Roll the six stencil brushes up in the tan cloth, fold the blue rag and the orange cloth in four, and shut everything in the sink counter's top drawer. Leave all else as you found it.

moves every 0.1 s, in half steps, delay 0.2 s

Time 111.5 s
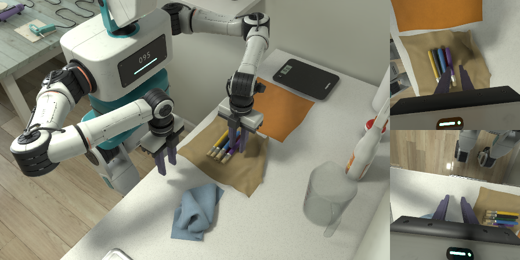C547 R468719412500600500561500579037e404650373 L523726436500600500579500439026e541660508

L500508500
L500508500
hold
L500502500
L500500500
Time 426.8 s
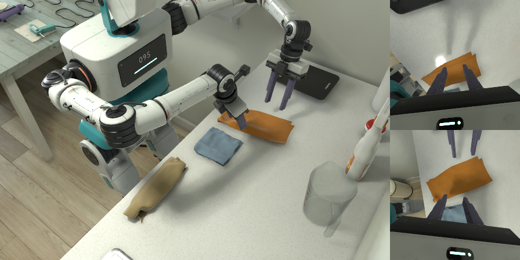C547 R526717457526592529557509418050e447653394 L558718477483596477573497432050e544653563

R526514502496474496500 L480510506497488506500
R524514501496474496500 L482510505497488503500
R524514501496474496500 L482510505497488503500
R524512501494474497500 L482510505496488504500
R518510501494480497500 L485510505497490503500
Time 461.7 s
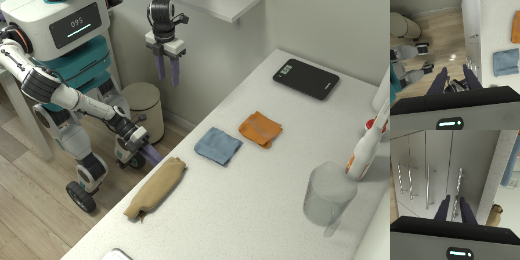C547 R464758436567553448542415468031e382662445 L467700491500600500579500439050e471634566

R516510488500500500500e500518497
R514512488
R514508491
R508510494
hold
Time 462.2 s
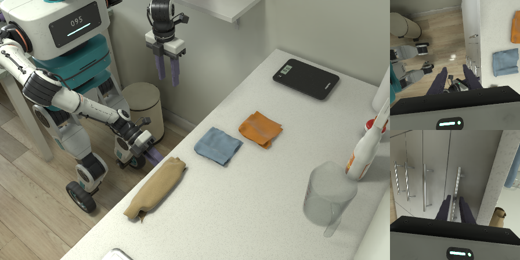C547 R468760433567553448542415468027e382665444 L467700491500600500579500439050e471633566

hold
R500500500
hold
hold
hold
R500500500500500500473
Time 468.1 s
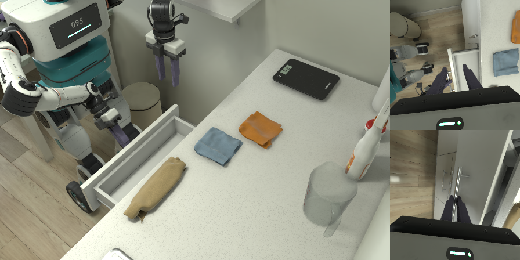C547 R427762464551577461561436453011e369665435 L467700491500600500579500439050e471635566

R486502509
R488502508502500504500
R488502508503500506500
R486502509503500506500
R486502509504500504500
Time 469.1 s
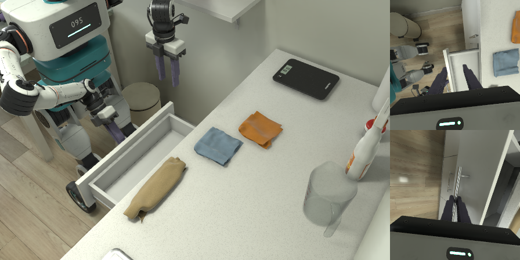C547 R422762468546581465564442450011e368664435 L467700491500600500579500439050e471634566

R488502508
R488502508502500504500
R486502509503500506500
R486502509503500506500
R486502509503500506500
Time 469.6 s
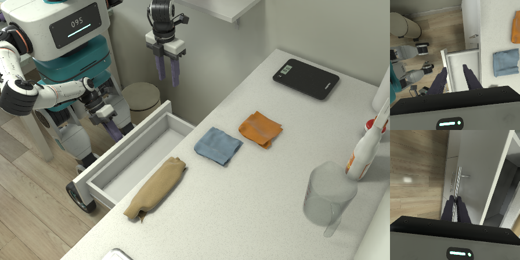C547 R420762470544583466566445449011e368664434 L467700491500600500579500439050e471634566

R486502509503500506500
R486502509503500506500e503494503
R488502508503500506500e503492503
R488502508503500506500e500494500
R486502509503500506500e501496501
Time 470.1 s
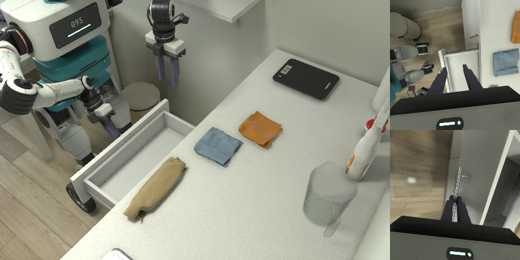C547 R417762473541585468568448448011e368663434 L467700491500600500579500439050e471634566

R486502509503500506500
R486502509503500506500
R486502509503500506500
R486502509503500506500
R486502509504500504500
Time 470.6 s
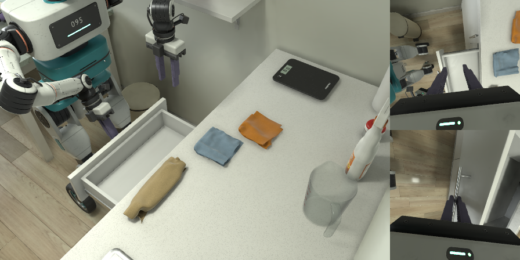C547 R414762475539587470569451447012e368663435 L467700491500600500579500439050e471634566

R486502509503500506500
R486502509503500506500
R488502508503500506500
R488502508504500504500
R486502509504500504500
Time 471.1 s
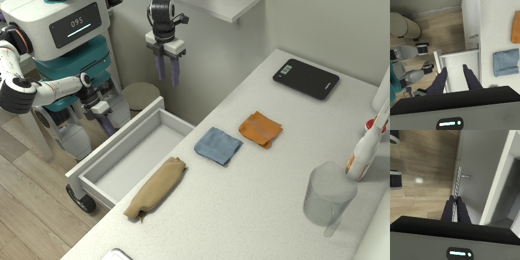C547 R411762477536589472571455445011e368662434 L467700491500600500579500439050e471634566

R488502508
hold
R496502502500500503500
hold
hold
R500500500500500500500
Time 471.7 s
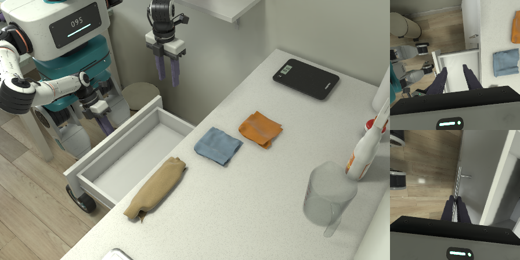C547 R410762478534590474572457445011e367662434 L467700491500600500579500439050e471634566

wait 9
R500500500500500500508
hold
R500500500500500500510
R500502500500500500505
R497500500501500501500
R494490503
R492480506
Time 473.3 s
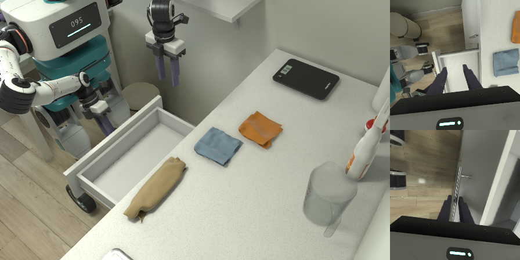C547 R409762478534590474572457445021e367662434 L467700491500600500579500439050e471634566

R489470509499500501503
R488460508499500501504
R486454503503500503500 L500500497
R487448496504500504506 L498500493500500500503
R491444489507500507500e450444489 L495502490499500501500
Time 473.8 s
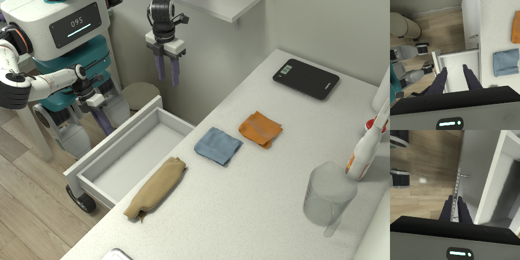C547 R407754480533591475572458445017e366658434 L467700491500600500579500439050e471634566

R492440485510500509500e436442490 L494502489497500503504
R494438483510500509500e429450489 L494502489
R494440480512500508506e428462493 L494502486499500501500
R496446469510500507500 L489502479496500502500
R498456458509500508507 L483504474494500503505
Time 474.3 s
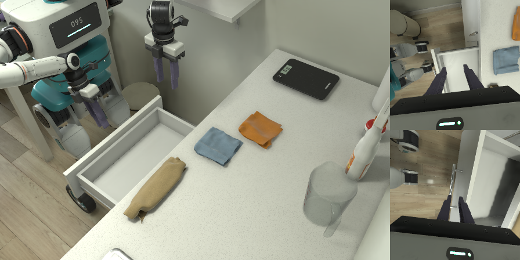C547 R404738476527595483575468442028e351644431 L466701488498600499579500439054e470635564

R503464443506500508500 L477506468
R506470432506500508506 L473506461497500503500
R506474429507500507500 L470508459494500503500
R506474429506498505506 L471508460494500503505
R506472429506498505500 L471506460494500503500
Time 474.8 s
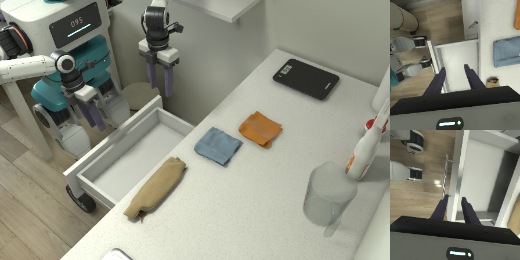C547 R405727462520598491577479439042e331642429 L460702479496600495579500439059e468636559

R507472428506500505506 L470506459494500503500
R507474428505500507500 L471508460494500503500
R506474429505500507506e499496501 L471508460496500504505
R507472430505500507500e504494501 L471506460496500504500
R506472429506500505506e510496501 L471506460494500503500
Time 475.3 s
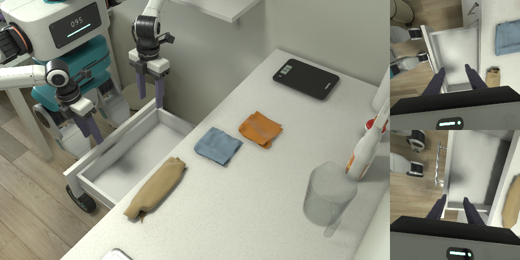C547 R406719442514599498578487439059e323645428 L452704468493599490579500439069e464639550

R506474429506500505500 L471506460494500503500
R507472428505500507506 L471506460494500503505
R508472429505498507500 L470508459494500503500
R507474433506498505503 L473508461494500503500
R503480446504500504500 L479506470
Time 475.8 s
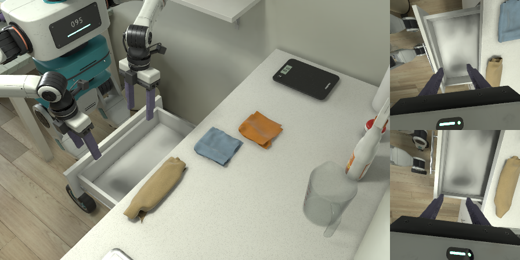C547 R408711422508600504579496439072e327644428 L444706457489598486579500439074e458642542

R503486462 L485502478496500502500
R502492483499500501500
L500500497
R500500500
hold
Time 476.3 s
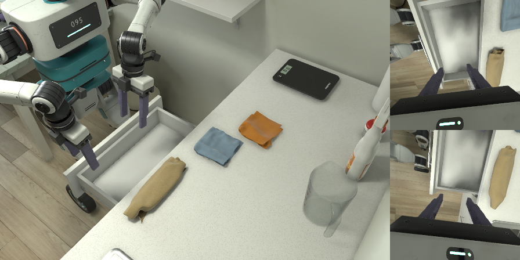C547 R409707411505600507580500439075e333643428 L439707451487598483579500439074e454645537

hold
hold
B504500500
B516500500
B531500500
B544500500
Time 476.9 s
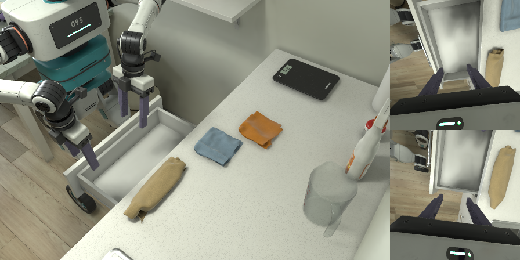C547 R410707411506600507579500439075e334643428 L440707450488598483579499439074e454645537

B553500501
B557500501
B555500500
B548500500
B538500500
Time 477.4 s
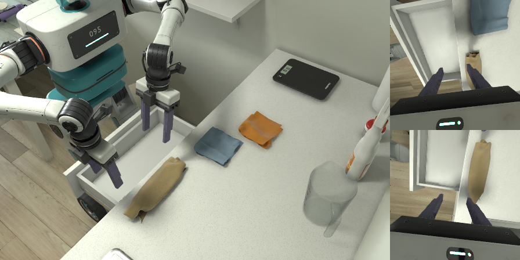C547 R431707393505600507580500439075e352643412 L461707433487598483579500439074e473645521

B524500500
B509500500
hold
hold
hold
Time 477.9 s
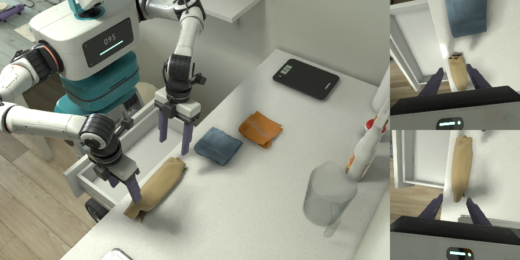C547 R442707384505600507580500439075e367643401 L473707423487598484579500439074e487645510

hold
hold
hold
R503508500500500500503 L503508500501500499503
R506518497500500500507 L504518498501500499507
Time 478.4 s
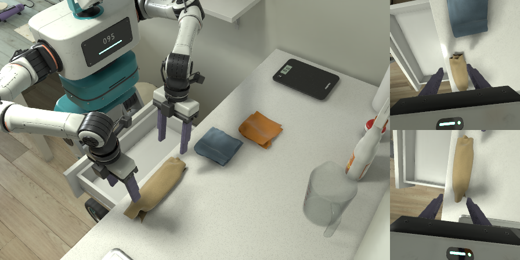C547 R442707384505600507580500439075e366643401 L472707424487598483579500439074e486645510

R510528495 L506528497504500498500
R513534495500500500511 L507534498506500497511
R513538495 L510538498504500496500
R513536495 L510536498504500496500
R508534497 L507534498504500496500
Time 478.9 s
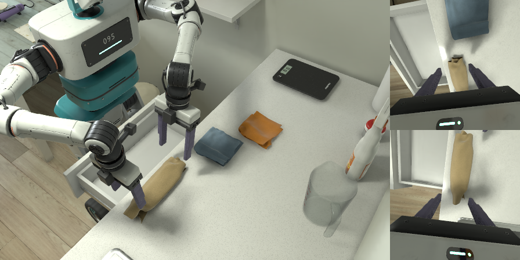C547 R444714383505600507580500439086e368645400 L474714423489599487579500439086e485648508

R506532497 L504532498503500497500
R504528498 L503528500501500499500
R503526500500502500503 L503526500501500499503
R500526500 L500526500
R500524500 L499526499501500499500
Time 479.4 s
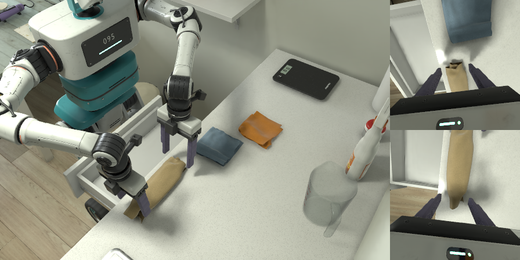C547 R446723383505600507579500439086e371649399 L475722423492599489579500439086e484652505

R500524500 L500524500503500497500
R500524500 L500524500
R499520499 L500520500
R500514500 L500514500501500499500
R500508500 L500506500
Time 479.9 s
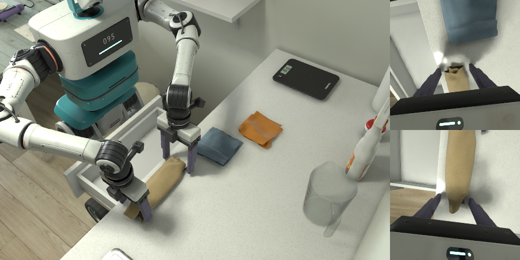C547 R446729383505600507579500439089e371652399 L475729423494599491579500439089e483656504

L500502500
hold
hold
R500500500500500500476 L499502499500500500476
R500502500500500500460 L499502499500500500460
R500502500500500500460 L499502499500500500460
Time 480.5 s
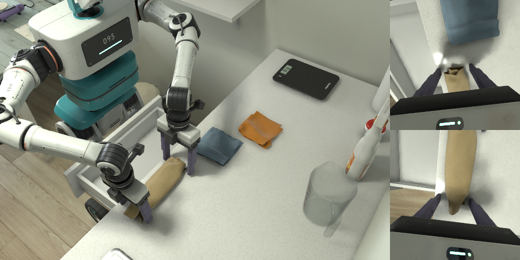C547 R446731383505600507579500439089e371653399 L475731423494599492579499439089e483657503

R500500500500500500460 L500500500500500500460
R500500500500500500463 L500500500500500500467
hold
hold
hold
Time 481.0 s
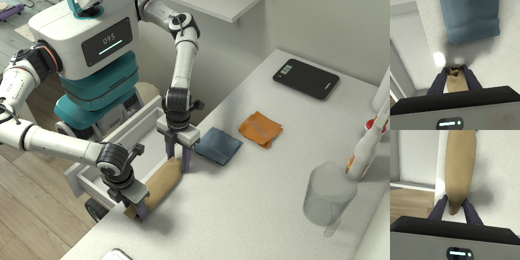C547 R446731383505600507579500439049e371653399 L475731423494599492579499439049e482657503

hold
R499500501500500500490 L500500500500500500490
R499500501500500500490 L500500500500500500490
R500500500500500500490 L500500500500500500490
R500500500500500500490 L500500500500500500490
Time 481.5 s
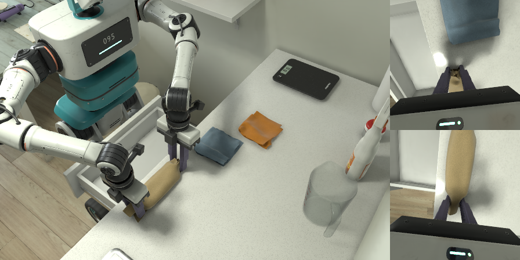C547 R446731383505600507579500439029e371653399 L475731423494599492579499439030e482657503

R500500500500500500490 L500500500500500500492
hold
R500500500500500500490
hold
R500500500500500500493 L500500500500500500493
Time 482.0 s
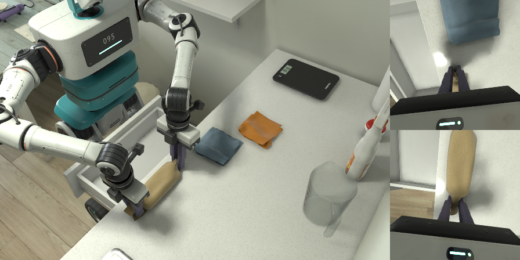C547 R446731383505600507579500439015e371653399 L475731423494599492579499439014e482657503

R500500500500500500493 L500500500500500500493
R500500500500500500494
R501502499500500500494
R500502500500500500495
hold
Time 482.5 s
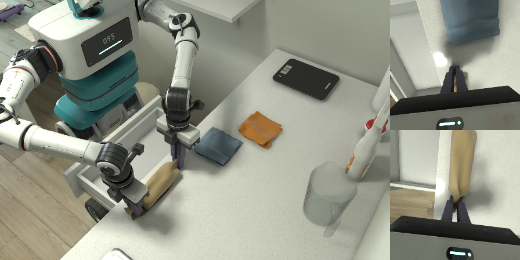C547 R446731383505600507579500439010e371653399 L475731423494599491579499439007e483657503

R500500500
hold
hold
hold
hold
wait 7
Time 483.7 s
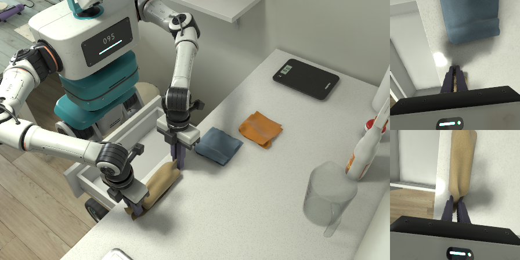C547 R446731383505600507579500439011e371653399 L475731423494599492579499439007e483657503

hold
hold
hold
hold
hold
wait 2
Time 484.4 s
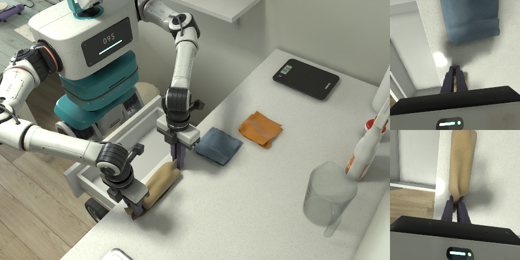C547 R446731383505600507579500439011e371653399 L475731423494599492579499439007e483657503

hold
hold
hold
hold
hold
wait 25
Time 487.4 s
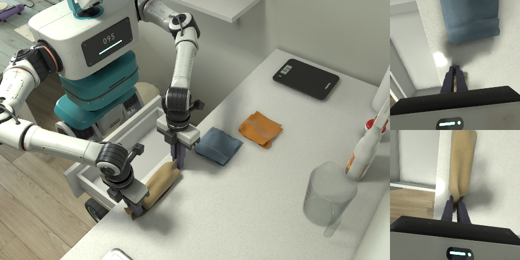C547 R446731383505600507579500439010e371653399 L475731423494599491579499439007e483657503

hold
L500502500
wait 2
R499496501 L499498501
R497490503 L499492504
R497486506 L496486507
R498482511e494486503 L495482512
R496484516e492484503 L496482516
R495486520 L496486519
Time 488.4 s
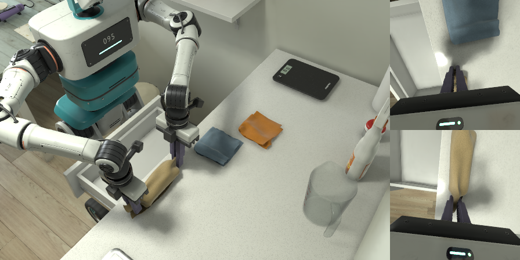C547 R445729384505600507579500439010e370652399 L474729424494599492579499439007e483655504

R497488521 L495488520
R497490521 L495490520501500501500
R498492517 L498492517
R499494513 L498494511
L497496506
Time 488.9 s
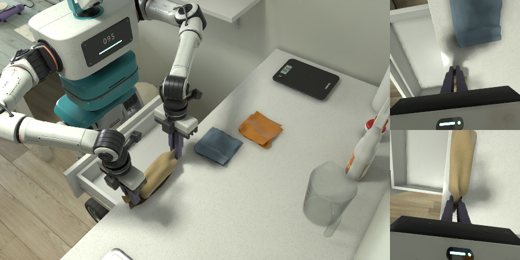C547 R444725389505600507579500439010e368649399 L474725429494599492579500439007e488651509

hold
L500500500
hold
hold
R498500509 L496500510
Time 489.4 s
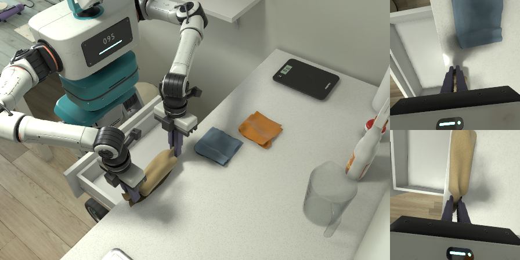C547 R444725390505600507579500439010e367649399 L473725430494599492579500439007e489650510

R494498519 L494500519
R490498529 L491498527
R489498536 L489498536
R487498537 L487498537
R486498539 L487498537
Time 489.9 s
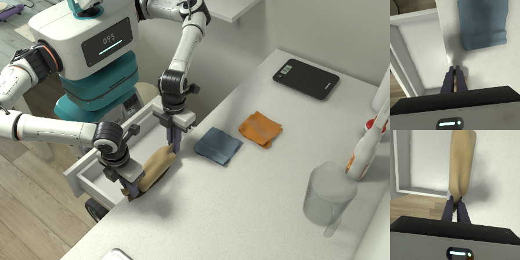C547 R442725395505600507579500439010e365649399 L471725435494599492579500439007e491649513

R486500539 L486500539
R487500537 L487500537e514480526
R487504534 L489504536
R487510534 L487510534
R489518533 L487518532
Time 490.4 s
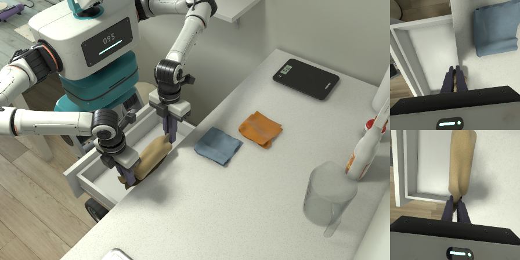C547 R439724406505600506579500439010e361648399 L468725446494599492579500439007e497644520

R488522530 L488522530
R488524527e493504499 L490524529
R490526526e497500500 L490526526
R494530521 L491530522
R495532517 L494532516
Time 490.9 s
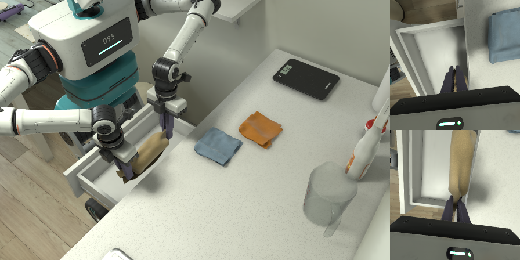C547 R436730414505600507579500439010e359649399 L465730454494599492579500439007e500644525

R496536513 L498536511
R499538507 L499538510
R499538507 L499538507
R499538507 L499538507
R499538507 L499538507
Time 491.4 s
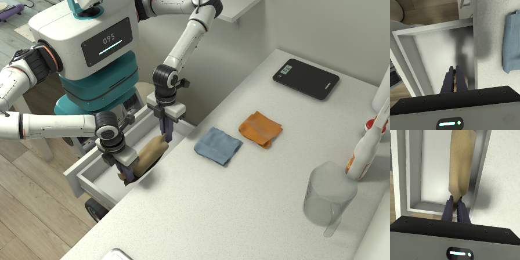C547 R435740418505600507579500439010e360652398 L464740458494599492579500439007e502647526

R498538509 L499538507
R495536509 L495538509
R492534512 L490534510
R488532513e499506499 L485532513
R481532515 L481530515
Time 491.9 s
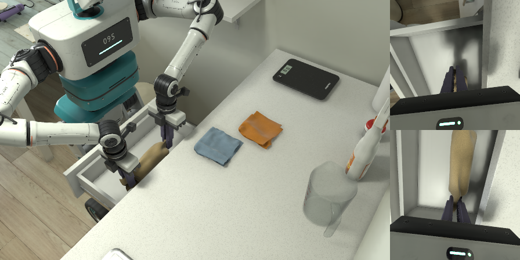C547 R434750420505600507579500439010e362656398 L463751460494599492579500439007e502652524

R479530516 L479530516
R479530516e491522498 L479530516
R479528516e484528496 L479528516
R478528515e486524498 L479528516
R477526516 L477526516
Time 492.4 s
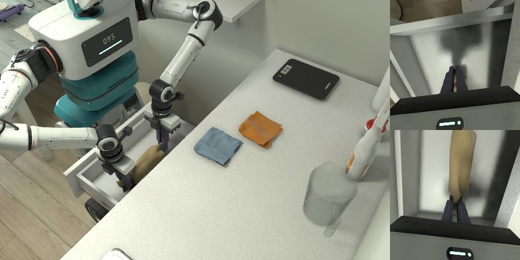C547 R429759425505600507579500439010e361659397 L458759465494599492579500439007e502656523

R475524518 L475524518e494502492
R475522521 L474522519
R474520522 L474520519
R473516521e476524500 L471516522
R471514522 L471514525
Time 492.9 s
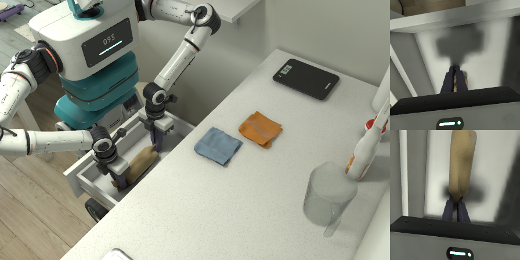C547 R422766430505600507579500439010e358665397 L451766470494599492579500439007e500658520

R474514519 L475516521
R478516515 L479516516501500501500
R485516508 L488516510
hold
hold
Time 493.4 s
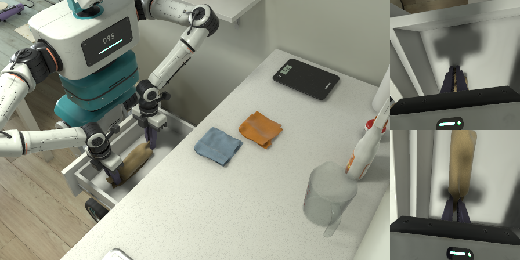C547 R416767434506600506579498439011e353668397 L445767474494599490579499439008e499658518

R497506500 L497506503
R497498500503500503537 L499498501501500501540
R499496499 L501496501501500501500
hold
hold
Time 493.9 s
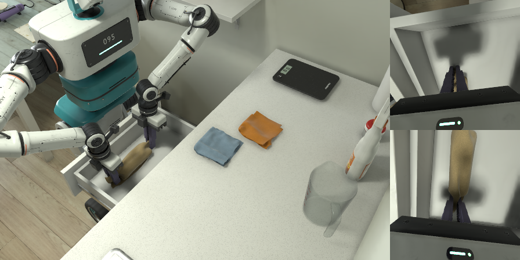C547 R416767434505600507579500439010e352668397 L445767474494599491579500439007e499658518

hold
hold
R499498499 L500498500
R495486493 L504488504
R492472488 L509472511
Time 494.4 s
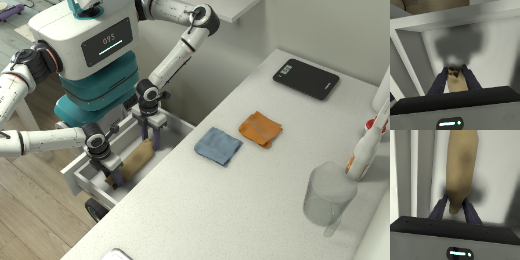C547 R416766434505600507579500439048e352668397 L445767474494599492579500439048e499658518

R489454482 L516454515
R492440476 L522440515
R500430473 L526428507
R508430477 L525430499
R508458486 L517458497
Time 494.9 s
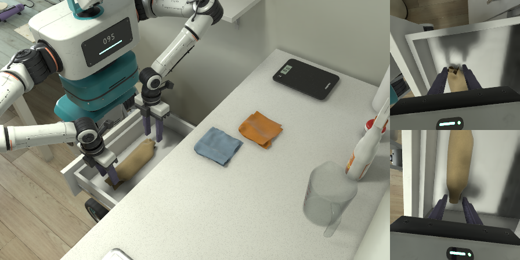C547 R414754429506600507579500439048e344665399 L449755477494599491579500439048e502651525

R504488496 L506488497
L500500497
hold
R500500500 L500498500
R501492499e501490501 L506490500e497488503
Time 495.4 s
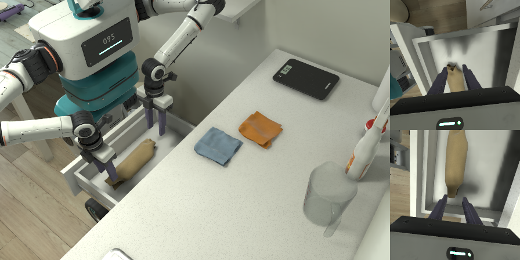C547 R415747427505600507579500439048e342662399 L452747477494599491579500439048e504646530

R506482497 L513476498
R507472495 L520462499501500499500
R508464497 L524454500
R508462497 L525452499
R510462495500500500503 L525452499501500499503
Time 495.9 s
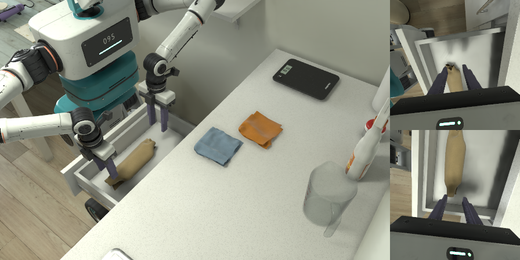C547 R416742426505600507579500439048e342660400 L455740477494600492579500439048e504643533

R510462495 L525450499
R510462495 L527452500
R517466499 L535458500
R523472502500500500503 L545466504
R533476503 L557474506501500499500
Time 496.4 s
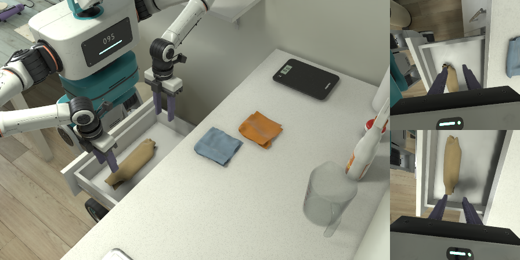C547 R419731425506600507579500439050e343657400 L463727476495600492579499439050e506638541

R538480506499500499500 L564478507
R540482507e538480497 L568482509499500499500
R540482507500500497500e535478500 L568482509
R540482507 L568482509500500497500
R541482505500500497500 L568482509
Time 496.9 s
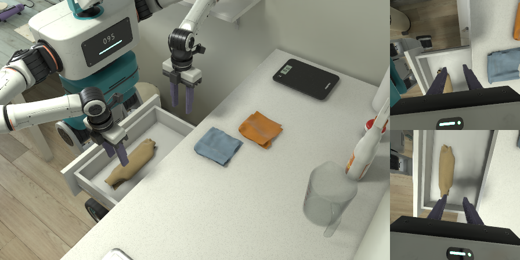C547 R429725427506600506579499439051e352652399 L480720478495600492579499439051e509638551

R541482505 L568482509e504498528
R540482507 L567482510499500499500
R540482507500500497500 L567482510
R541482508 L567484507500498497500
R546484510500500497500 L565486506500498497500
